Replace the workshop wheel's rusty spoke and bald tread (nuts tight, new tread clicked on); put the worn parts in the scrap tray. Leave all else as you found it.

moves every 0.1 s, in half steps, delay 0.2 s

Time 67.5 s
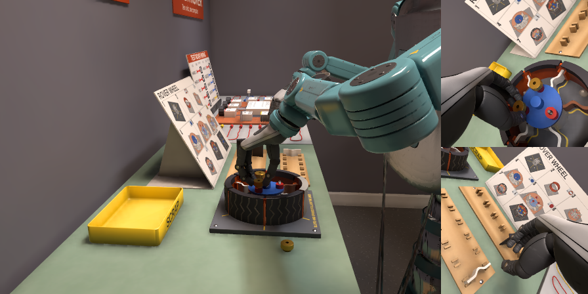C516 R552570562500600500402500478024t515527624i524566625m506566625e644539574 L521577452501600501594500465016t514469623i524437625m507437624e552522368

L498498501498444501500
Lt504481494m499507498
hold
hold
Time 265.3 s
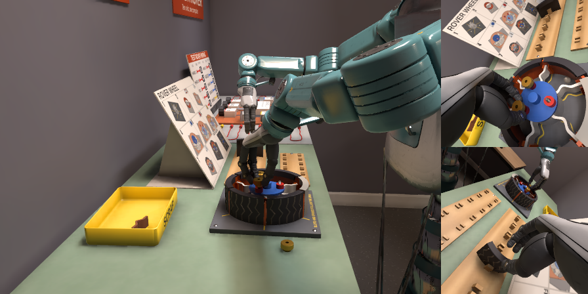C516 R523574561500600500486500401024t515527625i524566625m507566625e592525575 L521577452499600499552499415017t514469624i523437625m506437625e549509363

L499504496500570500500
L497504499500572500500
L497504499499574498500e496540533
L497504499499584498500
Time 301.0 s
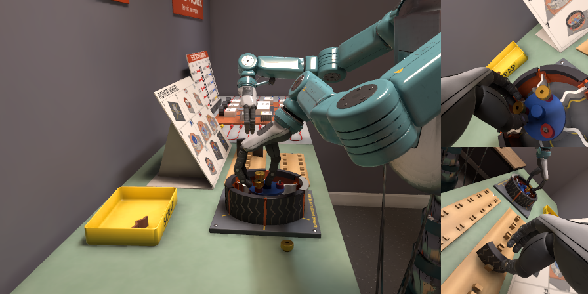C516 R523574561500600500486500401024t515527625i524566625m507566625e592525575 L520578452501600501600499508028t515474624i524431625m506432625e551531381

L499502498498500501500
hold
L500500500
Lt500496500i500504500m500505500
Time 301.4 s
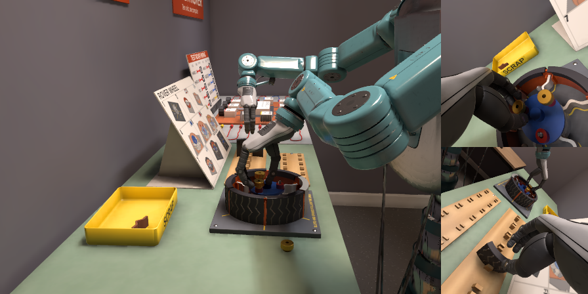C516 R523574561500600500486500401024t515527625i524566625m507566625e592525575 L521578452500600500598500520028t515474624i524431625m506432625e552532384

L500500500500502500500i500509500
L500500500500504500500i500504500m500505500
L500500500500506500500t500497500i500502500m500500499
L500500500499528498500m500502499e496482474
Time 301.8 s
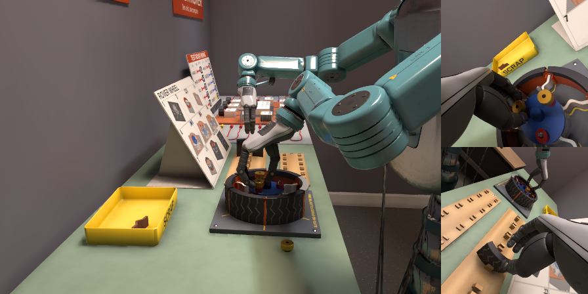C516 R523574561500600500486500401024t515527625i524566625m507566625e592525575 L521578452500600500598500519021t515472624i524436626m506436626e552532384

L500500500499568498500t501493498i499504499m500504498
L499500498500598500500t501488496i499506498m500507498
L499500498500610500500e504446415
L499500498500612500500t500488496i499506498m500506498
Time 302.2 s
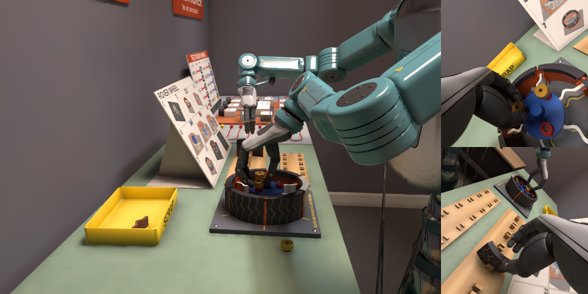C516 R523574562500600500486500401024t515527625i524566625m507566625e592525575 L521578452500600499599499486018t516470624i523437625m506436625e551529378

L500500500501612497500t499489497e494432449
L499498498501604497500e484426476
L499498498502588499500
L497498499502574499500
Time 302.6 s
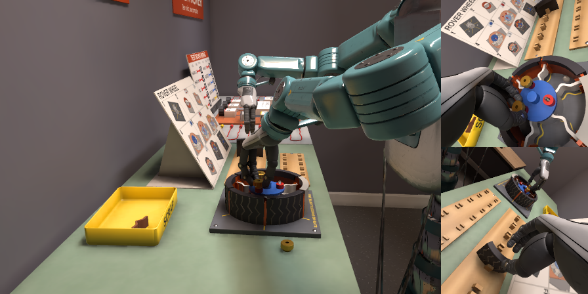C516 R523574561500600500486500401024t515527625i524566625m507566625e592525575 L521578452500600498559498419017t516469624i523438625m506437625e551517364

L497498499502570499500
L497498499502572499500
L498498501500574500500e484504535
L498498501500582500500
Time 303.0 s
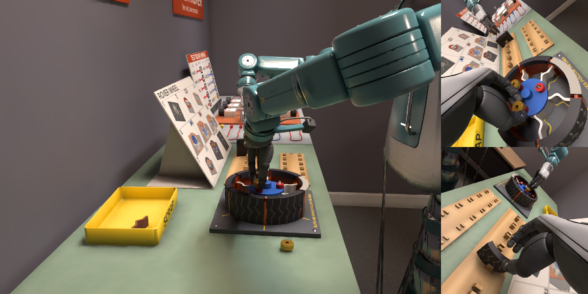C516 R523574562500600500486500401024t515527625i524566625m507566625e592525575 L521578452499600499508499400017t516469624i523437625m506437625e548508365

L498498501500596500500
L498498501499606498500e474512590
L499498503499610498500t497489497
L499498503500612500500
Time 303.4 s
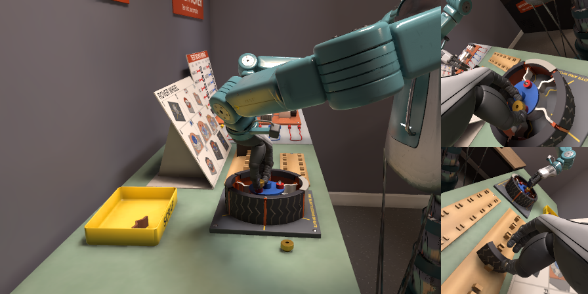C516 R523574561500600500486500401024t515527625i524566625m507566625e592525575 L520578452499600500439499421017t517469624i523437625m506437625e543511379

L499498503500612500500e488492619
L501498502498612501500
L501498502498612501500
L500498500498612501500e507486592
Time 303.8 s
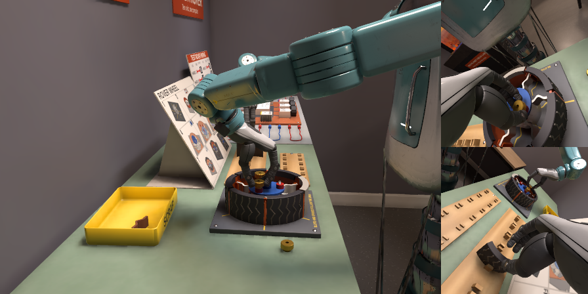C516 R523574561500600500487500401024t515527625i524566625m507566625e592525575 L520578452500600502402500479017t517469624i523436625m506438625e540511397

L499498498496612501500t495488496i500508498m500503499
L499498498496592501500t496491497i500507498m500502499
L499500498498550501500t496489497
Lt499489497i499509498
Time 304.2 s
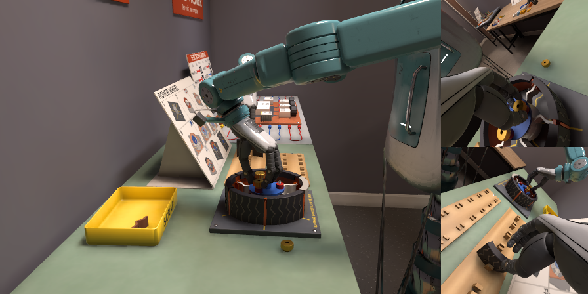C516 R523574562500600500486500401024t515527625i524566625m507566625e592525575 L521578453501600501416500555017t514469624i524436625m506439624e541508415

Lm500503499
L500500500t501489497i499507498
L500500500
L500500500500510500500
L500500500500520500500
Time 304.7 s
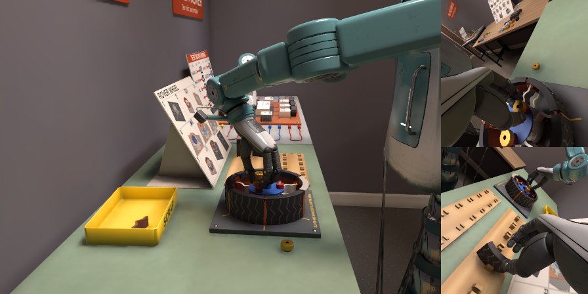C516 R523574561500600500486500401024t515527625i524566625m507566625e592525575 L520578452501600501424500565017t513469624i525437625m506438625e541507418

L500500500500516500500e502506499
hold
hold
hold
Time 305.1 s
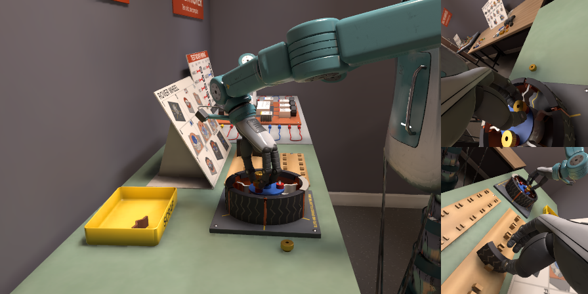C516 R523574562500600500486500401024t515527625i524566625m507566625e592525575 L521578452501600501431500572017t515469624i525437625m506438625e542508418

Lt500494498i499504499m500502499
Lt500499500i500501500m500501500
Lt500501500i500499500m500499500
Lt500501500i500498500m500498500
Lt500502500i500498500m500497500
Lt500502500i500497500m500497500
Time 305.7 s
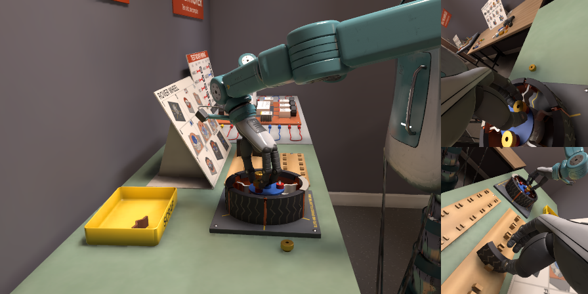C516 R523574561500600500486500401024t515527625i524566625m507566625e592525575 L520578452501600501431500572020t515471624i525436625m506437625e541508418

Lt500506500i500495500m500494500
Lt500505500
Li499497500
hold
L500492500500498500500
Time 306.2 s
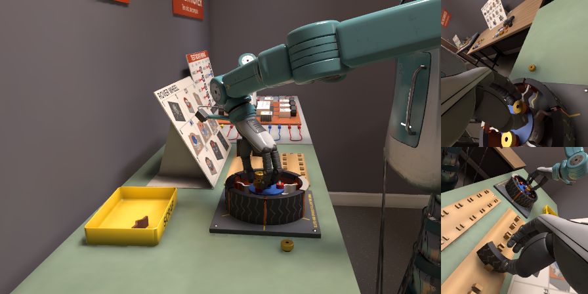C516 R523574561500600500486500401024t515527625i524566625m507566625e592525575 L520578452501600501431500572030t515476624i525431625m506431625e541508418

L499478498500492500500
L503468489500472500500
L508470472500440500500
L511476456500416500500
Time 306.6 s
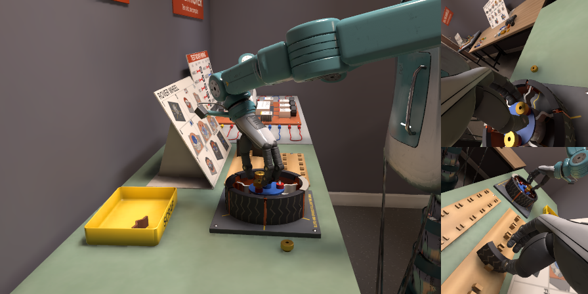C516 R523574562500600500486500401024t515527625i524566625m507566625e592525575 L521574452500600501425500566032t515477624i524430625m506430625e540507415

L515486447500408500500e493502387
L516494445500406500500e503504377
L516498446501406497500e515506371
L516502446501406497500e527508369
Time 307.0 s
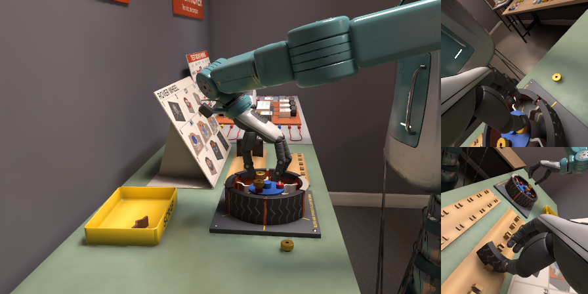C516 R523574561500600500486499401024t515527625i524566625m507566625e592525575 L523570443499600501401499517032t515477624i524430625m506430625e539507399

L516502445501406497500e540504370
L518500444501406497500
L518500444500406500500
L516506445500406500500
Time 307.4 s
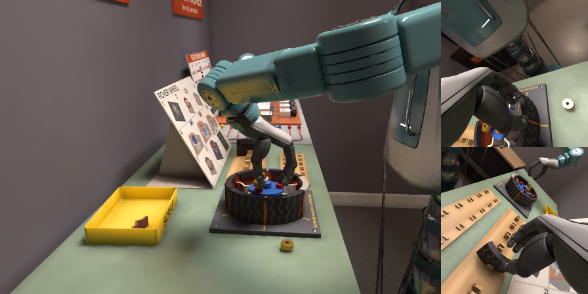C516 R523574561500600500486500401024t515527625i524566625m507566625e592525575 L527570430499600500417500444032t515477624i524430625m506430625e547508366

L515514447502408499500e579488399
L513526454502408499500e578486414
L511538463500406500500
L509546474500410500500
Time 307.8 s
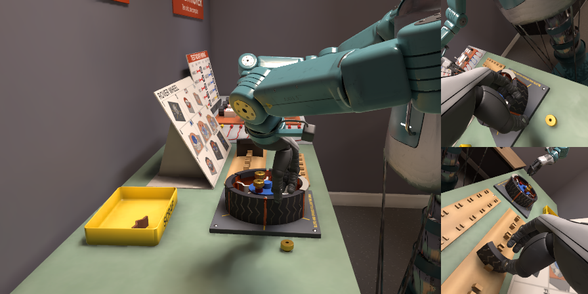C516 R523574561500600499486499401024t515527625i524566625m507566625e592525575 L529572420499600500463499407032t515477624i524430625m506430625e559507348

L505546488502418499500
L503544497502426499500
L500540500503446501500e522528495
L499534503503468501500e513528500
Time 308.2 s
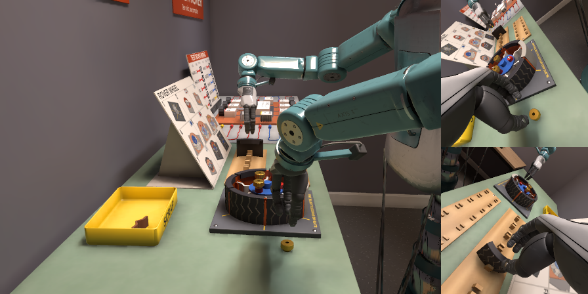C516 R523574561500600500486500401024t515527625i524566625m507566625e592525575 L531582416500600499525499403032t515477624i524430625m506430625e571506338

L500522500500484500500
hold
L500502500
hold
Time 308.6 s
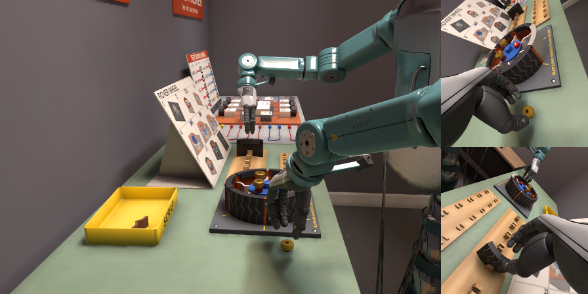C516 R523574561500600500486500401024t515527625i524566625m507566625e592525575 L531588416500600500546500411032t515477624i524430625m506430625e574510337

hold
L500518500
L500534500
L500540500
L498532501
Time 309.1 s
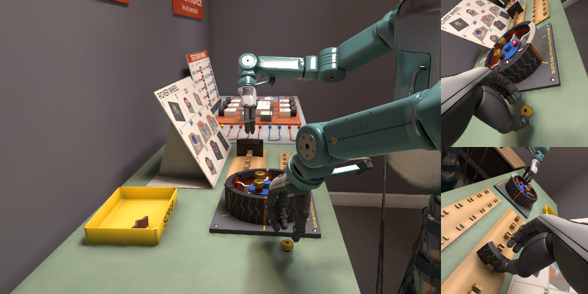C516 R523574561500600500486500401024t515527625i524566625m507566625e592525575 L531590416500600500546500411032t515477624i524430625m506430625e574511337

L500520500
hold
hold
hold
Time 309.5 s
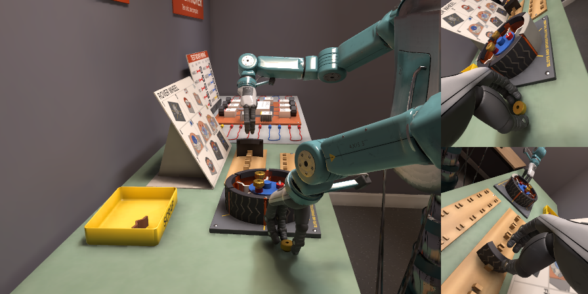C516 R523574561500600500486500401024t515527625i524566625m507566625e592525575 L531596416500600500546500411032t515477624i524430625m506430625e573514339

Lt500495500i500506500m501504500
Lt501489500i500511500m501510500
Lt501497500i500502500m500501500
Lt501491498i499504499m500504499
Lt501484495i499507497m499506497
Lt502481494i499510497m500509497
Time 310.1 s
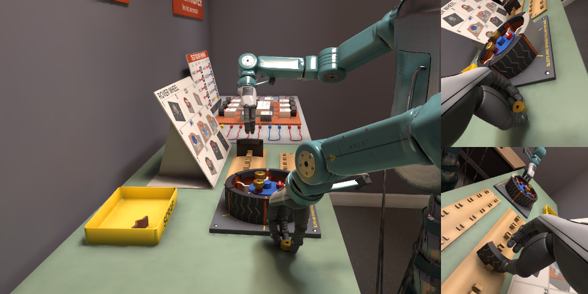C516 R523574561500600500486500401024t515527625i524566625m507566625e592525575 L531596416500600500546500411020t515471624i524436626m507436625e573514339

L500488500500496500500
L500468500500488500500t502483495i498510497m500509497
L500440500500472500500
L501412504500452500500
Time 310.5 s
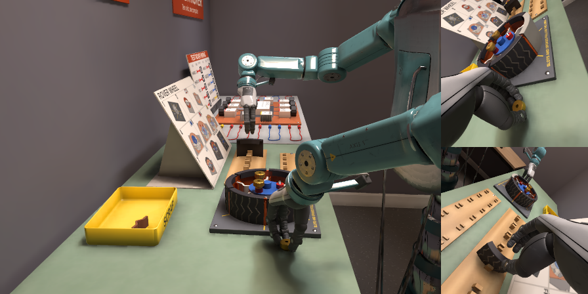C516 R523574561500600500486500401024t515527625i524566625m507566625e592525575 L531595416500600499546500411017t515468623i524437625m507436624e574514339

L504402524500434500500
L502412560500424500500
L503440594500420500500e422566586
L502470617500420500500e402592641
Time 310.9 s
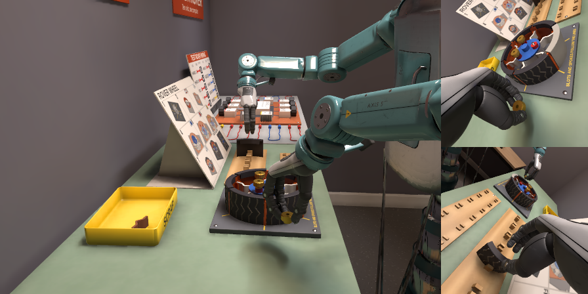C516 R523574561500600500487500401024t515527625i524566625m507566625e592525575 L531579418500600499572499430017t515468624i524437625m507436625e577512336

L504492629501420502500e409600680
L508502630500422500500e433590704
L510510610498432501500e464566682
L509524579498450501500e492542631
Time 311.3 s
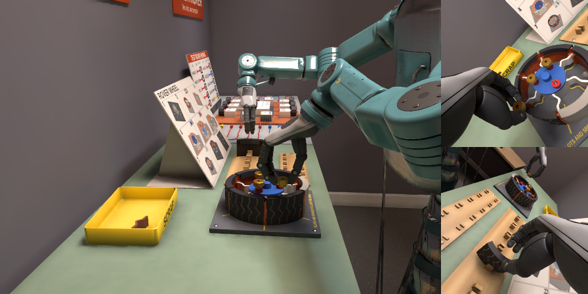C516 R523574561500600500486500401024t515527625i524566625m507566625e592525575 L532571440500600500598500481017t515468624i524437625m507436625e560529361

L506526544498472501500
L504514518500488500500
hold
hold
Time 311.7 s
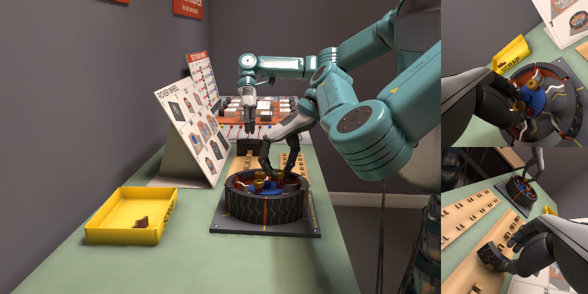C516 R523574562500600500486500401024t515527625i524566625m507566625e592525575 L533574457500600499598500519017t515468624i524437625m507436625e556539390

hold
L501504502
L501506502t502485495i499508498m499507497
L501508502
L500508500t502486496i499507498
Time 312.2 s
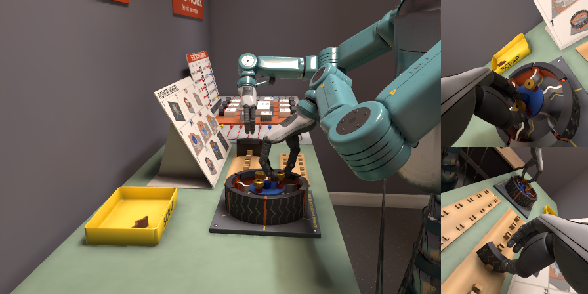C516 R523574561500600500486500401024t515527625i524566625m507566625e592525575 L533575457500600500598500520017t515468624i524437625m507436625e556539390

L500508500m500506498
L500508500500508500500t501487496
L500506500500546500500
L500504500500588500500
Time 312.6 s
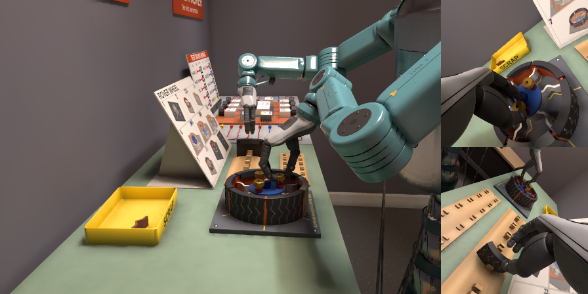C516 R523574561500600500487500401024t515527625i524566625m507566625e592525575 L533577458500600500598500520017t516469624i524437625m506437624e556540390

L499504498500610500500i499506498e488442397
L499504498500616500500
L499504498499616498500
L501504497499616498500
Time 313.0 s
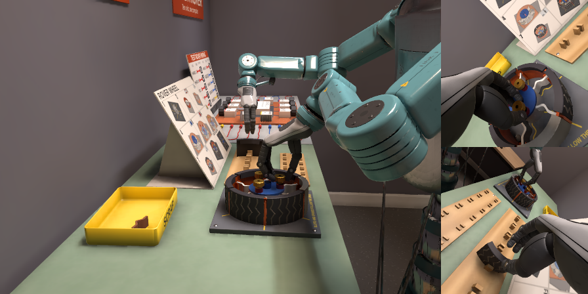C516 R523574561500600500487500401024t515527625i524566625m507566625e592525575 L533577457500600499595500469017t515469624i524438625m506437624e555533376

L501504497501606497500e477422467
L499504498501596497500
L500504500501586497500e463420514
L497504499502580499500e465432528
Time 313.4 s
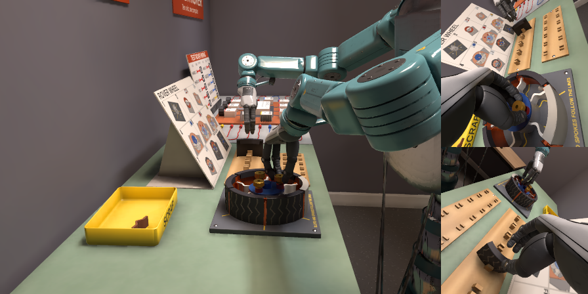C516 R523574561500600500486500401024t515527625i524566625m507566625e592525575 L533577457499600499543499410017t515469624i524438625m506437624e552518364

L497504499500574500500
L497504499500578500500
L498504501499590498500
L498504501499602498500
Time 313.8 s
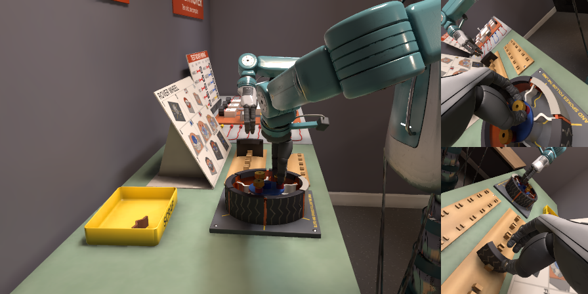C516 R523574562500600500486500401024t515527625i524566625m507566625e592525575 L533577457499600500486499401017t516469624i524437625m506437624e545506368

L498504501499610498500e477514593
L498502501500614500500
L499502503500616500500
L499504503500616500500e490494614
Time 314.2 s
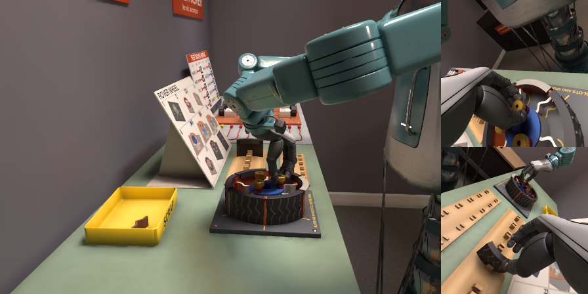C516 R523574561500600500486500401024t515527625i524566625m507566625e592525575 L533577457499600500419500442017t516469624i524437625m506437624e541510387

L499504503498616501500
L499502503498616501500
L501502502498616501500e508484584
L501502502498606501500t499487496
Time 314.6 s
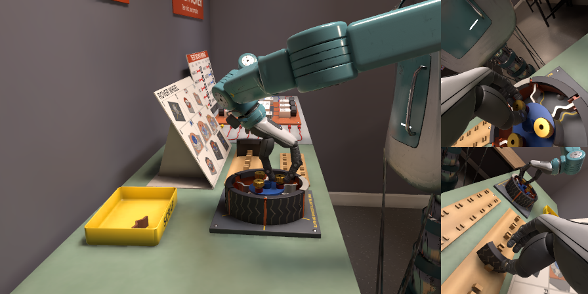C516 R523574561500600500487500401024t515527625i524566625m507566625e592525575 L533577457500600501401500510017t516468624i524437625m506437624e539509404

L501502502498566501500
hold
hold
hold
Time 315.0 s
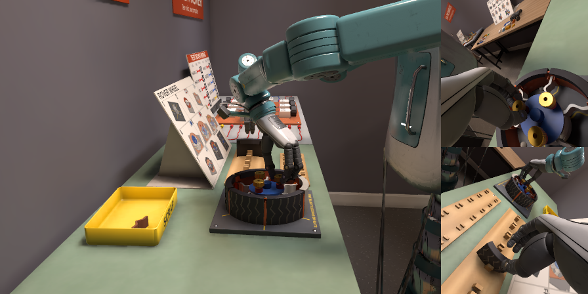C516 R523574562500600500486500401024t515527625i524566625m507566625e592525575 L533577457501600500431500572017t516469624i524437625m506437624e541506417

Lt499488496m500505498
Lt500494498i499503499m500502499
L500502500500498500500t500501500i500499500m500501500
L501502502500496500500m500499500
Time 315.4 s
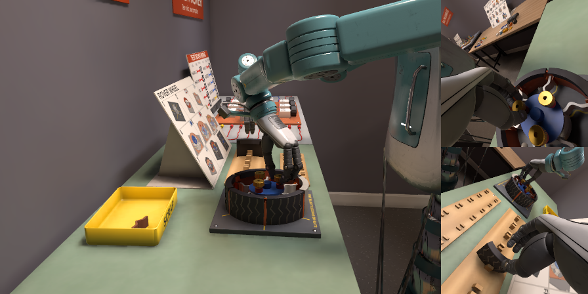C516 R523574561500600500486500401024t515527625i524566625m507566625e592525575 L533577457500600500431500572017t516469624i524437625m506437624e541506417

L501502502500488500500t500501500i500498500m500498500
L500500500500452500500t500502500i500498500m500498500
L499500498500412500500i500498500m500498500e493510452
L499500498500390500500m500499500
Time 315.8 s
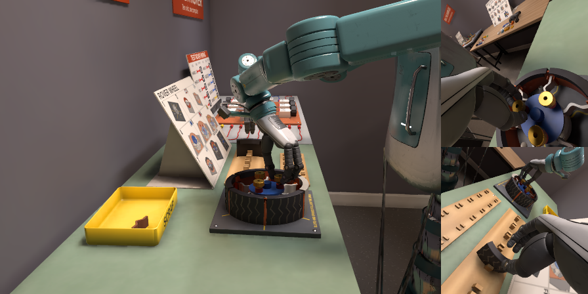C516 R523574561500600500486500401024t515527625i524566625m507566625e592525575 L533577458500600500428500569020t516470624i524435625m506435625e541507417

L502500499502386499500t500501500
L502498499502386499500t500502500m500499500e497508400
L499498498500388500500i500499500
L499498498500388500500
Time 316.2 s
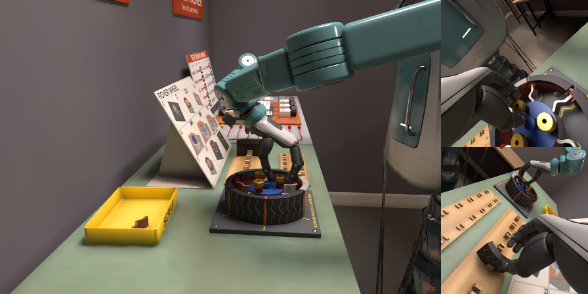C516 R523574561500600500486500401024t515527625i524566625m507566625e592525575 L533577457500600500400500505024t515472624i524433625m506433625e540510403

L502500499502386499500e518496391
L502498499503388501500t500501500
L502500499503394501500t500501501m501499501e519470421
L502498499502410499500
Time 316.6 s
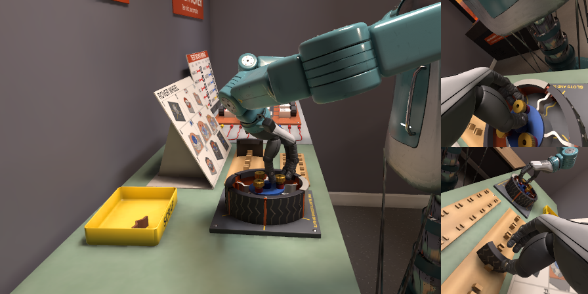C516 R523574561500600500486500401024t515527625i524566625m507566625e592525575 L533577457499600499429499430026t515474624i524432625m506433625e542510382

L502498499502426499500
L503500501503436501500e502468480
L503500501502438499500
L504498501502436499500
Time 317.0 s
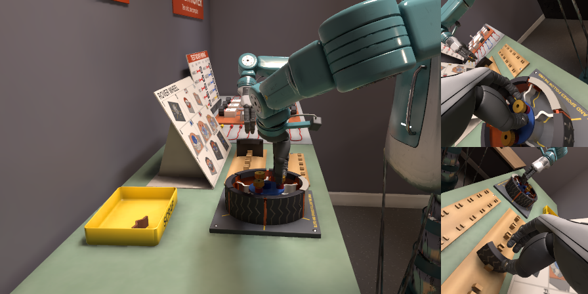C516 R523574561500600500486500401024t515527625i524566625m507566625e592525575 L533577457499600499488499401028t515475625i524432625m507431626e544504369

L503500501502432499500
L500500500500426500500
L498500501500410500500
L496500501501396502500e507568536
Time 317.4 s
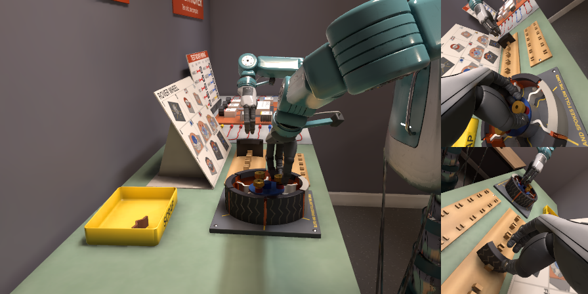C516 R523574561500600500486500401024t515527625i524566625m507566625e592525575 L533577457500600499533499406028t515475625i524432625m507431626e547506366

L499500503501388502500
L499498503501386502500e495562583
L501500502499386503500
L500500500498394501500
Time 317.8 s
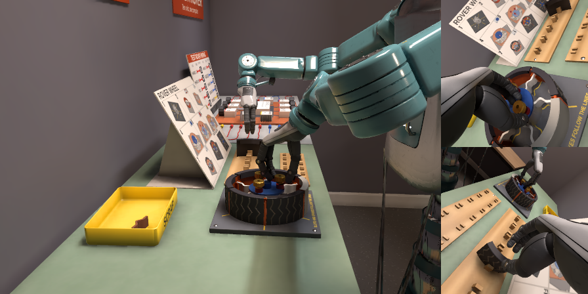C516 R523574561500600500486500401024t515527625i524566625m507566625e592525575 L533577457501600500587499450028t515475625i524432625m507431626e548520372

L503500501498432501500
L502500499498472501500
hold
L500502500
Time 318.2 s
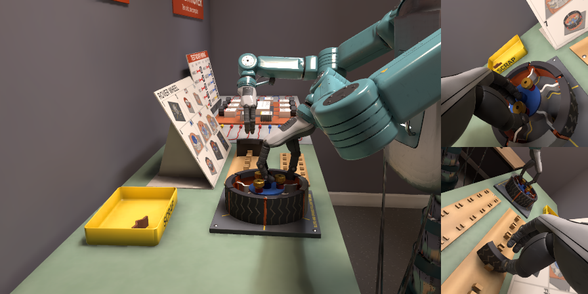C516 R523574562500600500486500401024t515527625i524566625m507566625e592525575 L533577457500600501598500518028t515475625i524432625m507431626e549531389

hold
L500502500497502499500t500494500i500504501m500506500
L500500500497504499500
L500500500500506500500t500494500i500505500m500506500
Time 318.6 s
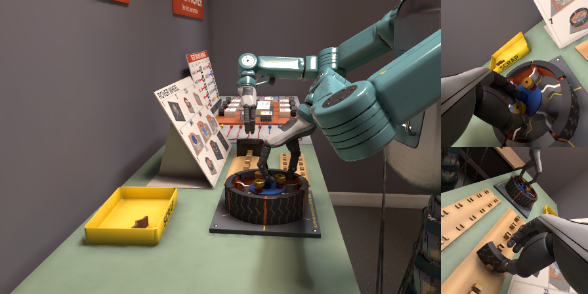C516 R523574561500600500486500401024t515527625i524566625m507566625e592525575 L533577457500600500598500520028t515475625i524432625m507431626e550531390

L500500500500506500500t500498499i500502499m499502499
L500500500500528500500t500493498i499504499m499504498e492480475
L500500500500570500500t501486496i499506498m499506497
L500500500500600500500t501485495i499506498m500507497e494444409
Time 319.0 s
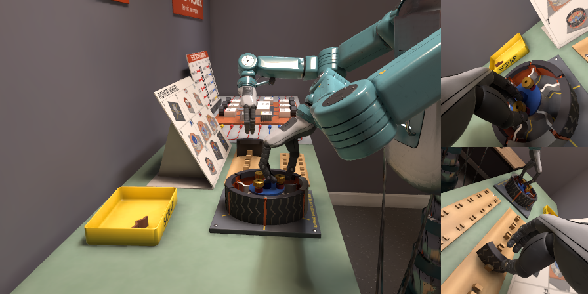C516 R523574561500600500486500401024t515527625i524566625m507566625e592525575 L533577457500600499599500517020t515471625i524436626m507436626e549531389

L499500498500612500500t500484495i499506498m500507497
L499500498502614499500m500508497
L499500498501616497500e497426438
L499500498501604497500
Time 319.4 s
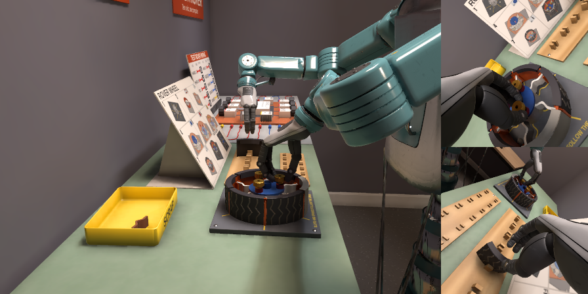C516 R523574561500600500486500401024t515527625i524566625m507566625e592525575 L533577457500600499590500456017t517469624i524438625m506437625e548521374

L500500500502586499500e481422493
L500500500502572499500
L498500501502566499500
L496500501500562500500
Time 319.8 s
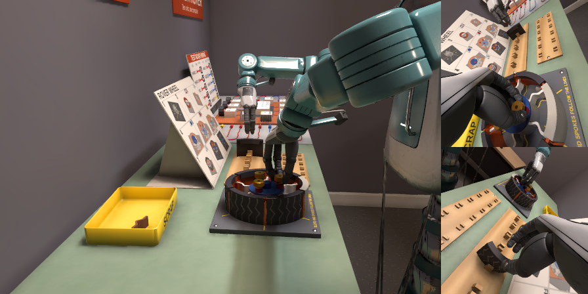C516 R523574561500600500486500401024t515527625i524566625m507566625e592525575 L533577457500600499536499407017t516469624i524438625m506437625e546506366

L496498501500558500500e492494520
L496498501500556500500t498485495e502538506
L496500501500562500500e506564511
L496500501500582500500
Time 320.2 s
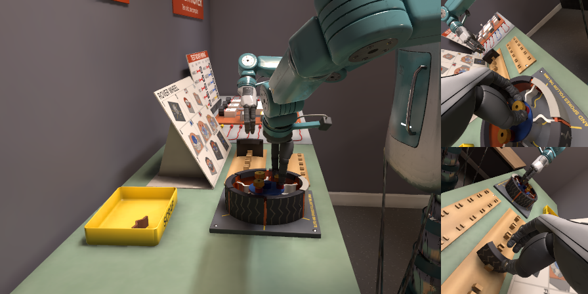C516 R523574562500600500486500401024t515527625i524566625m507566625e592525575 L533577457499600499492499400017t517469624i524438625m506437625e543497371

L498500501500602500500
L499500503500612500500
L499500503499616498500t496485495
L499500504499616498500e486502614
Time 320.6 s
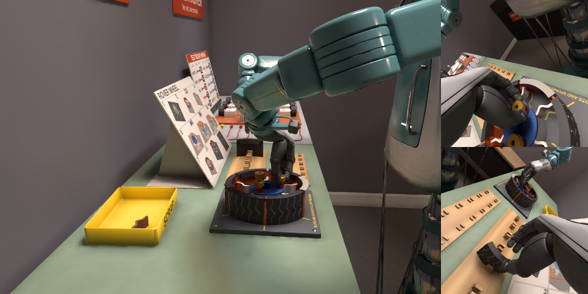C516 R523574561500600500486500401024t515527625i524566625m507566625e592525575 L533577457499600500439500421017t517469624i524438625m506437625e542507378

L499500504498614501500
L501498504499614503500e498488606
L501498504498614501500e504480597
L501500504498616501500
